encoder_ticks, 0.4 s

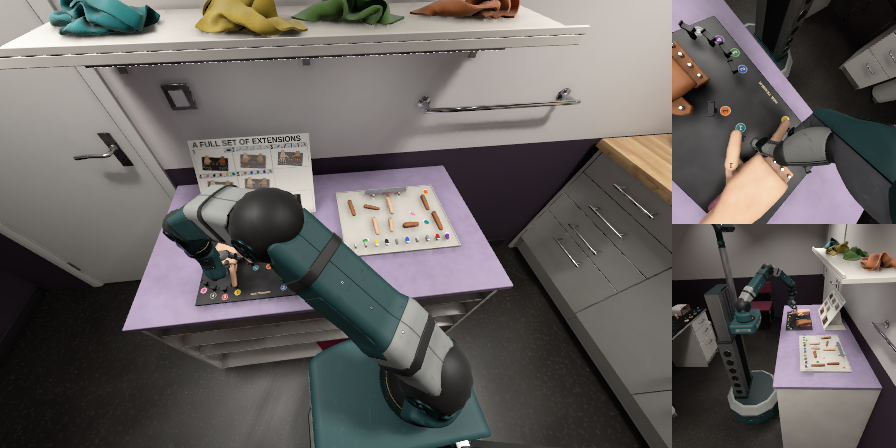R joints -51 48 80 51 -134, 455 441 91, 60 5 -80, -80 -7 -60, 0, tips 56 41 118, 21 47 122, 6 40 64. Torso joints 656. Base. Head -9 52. Camera 14 163 781, 61 -9 -78, -15 -99 0
1463,2596,2962,2634,526,0,56,41,118,21,47,122,6,40,64,656,0,0,2048,1950,2636

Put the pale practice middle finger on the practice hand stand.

1588,2500,3140,2550,444,0,56,41,118,21,47,122,6,40,64,656,0,0,2048,1952,2635
